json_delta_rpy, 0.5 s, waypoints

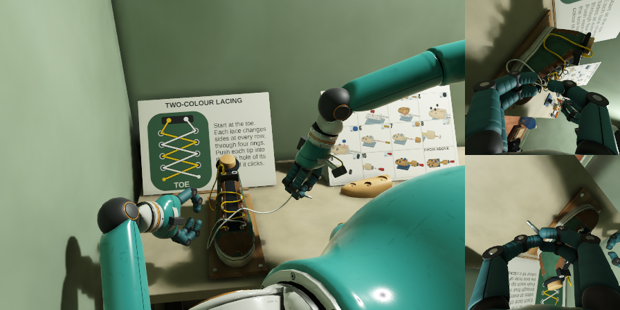R 465 -162 140, 23 20 -95, -20 97 16, 0, tips 0 -8 130, 12 4 131, -12 2 131. L 546 62 118, 37 -78 -50, 27 -43 86, 13, tips 0 16 130, 12 -15 131, -12 -14 131. Base. Camera -125 320 613, 79 -42 -44, -49 -87 -5

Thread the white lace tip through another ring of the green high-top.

{"right": {"position": {"x": 5.5, "y": 7.9, "z": 124.9}, "rotation": {"roll": 19.9, "pitch": -2.1, "yaw": -26.1}, "thumb": {"thumb_x": 0.0, "thumb_y": 2.2, "thumb_z": -1.2}, "index": {"index_x": 0.0, "index_y": -2.1, "index_z": -1.2}, "middle": {"middle_x": 0.0, "middle_y": -2.1, "middle_z": -1.1}}, "left": {"position": {"x": -0.1, "y": 0.0, "z": -0.1}, "thumb": {"thumb_x": 0.0, "thumb_y": -0.2, "thumb_z": -0.1}, "index": {"index_x": 0.0, "index_y": -0.1, "index_z": -0.1}, "middle": {"middle_x": 0.0, "middle_y": -0.4, "middle_z": -0.3}}, "base": {"forward": 0.1, "left": -0.1, "turn_left": 0.0}}
